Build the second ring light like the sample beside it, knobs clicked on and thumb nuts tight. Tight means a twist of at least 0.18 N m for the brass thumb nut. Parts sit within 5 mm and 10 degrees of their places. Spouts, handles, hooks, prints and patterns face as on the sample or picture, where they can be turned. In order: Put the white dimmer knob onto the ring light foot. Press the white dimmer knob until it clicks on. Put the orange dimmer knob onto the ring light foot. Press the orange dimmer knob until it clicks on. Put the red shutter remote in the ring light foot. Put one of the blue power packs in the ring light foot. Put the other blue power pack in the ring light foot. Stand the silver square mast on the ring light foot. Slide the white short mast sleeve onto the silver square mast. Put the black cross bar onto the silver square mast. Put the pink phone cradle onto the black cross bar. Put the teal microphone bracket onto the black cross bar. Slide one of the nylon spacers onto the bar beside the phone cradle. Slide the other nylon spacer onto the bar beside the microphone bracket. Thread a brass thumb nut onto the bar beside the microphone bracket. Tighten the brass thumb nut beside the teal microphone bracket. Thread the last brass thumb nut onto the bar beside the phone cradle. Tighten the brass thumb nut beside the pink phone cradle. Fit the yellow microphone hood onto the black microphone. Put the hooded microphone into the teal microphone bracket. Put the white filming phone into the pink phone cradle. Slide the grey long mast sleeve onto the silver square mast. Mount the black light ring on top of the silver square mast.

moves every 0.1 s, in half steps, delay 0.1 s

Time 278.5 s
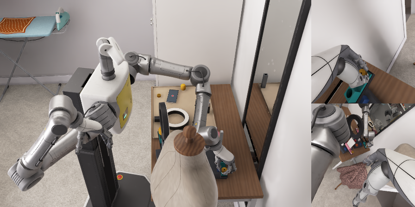C541 R429737460492597479588517545104t509490633i525612635m507613635r489613631e365749440 L574841506498600501423498563016t516465634i526439635m507426635r489457566e550758607

L498498506497602501500t501489497r500499497
Re500500500 L499496504497586501500t501489497r500499497e498420476
L501494503496564501500t501489497r500499497
L504492501496534501500t501489497
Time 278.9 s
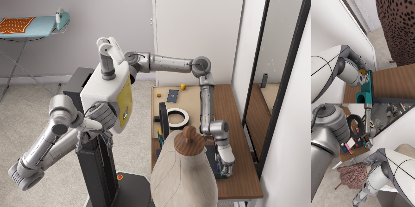C541 R429737460492597479588517545104t509490633i525612635m507613635r489613631e365749440 L573841507498600501474499597016t516465634i526440635m507427635r489455562e550744605

L503494499498506499500t500491497i499503499m500504499r500499499
L500496500500480500500t500496499i500501500m500501500r500500501
L500498500500458500500t500499500i500499500m500499500
L500498500500432500500t500499500i500499500m500499500e505574529
